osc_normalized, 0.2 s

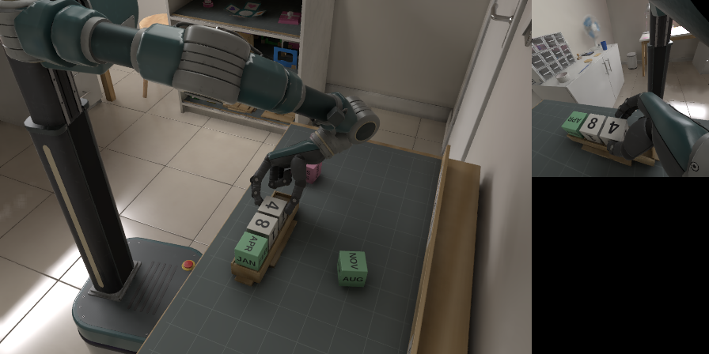R 487 -189 76, -13 -72 -68, -98 18 0, 44, tips 15 13 125, 24 72 126, 6 72 126, -10 43 56, -22 42 51. Base. Camera 606 -775 658, -17 74 -66, 97 23 1

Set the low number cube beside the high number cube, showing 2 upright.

[0.002, 0.017, 0.052, 0.002, 0.003, 0.042, -0.28, 0.000, -0.048, 0.000, 0.000, 0.070, 0.000, 0.000, 0.070, 0.000, -0.002, -0.004, 0.012, -0.003, 0.002, 0.017, 0.000, 0.000, 0.000]
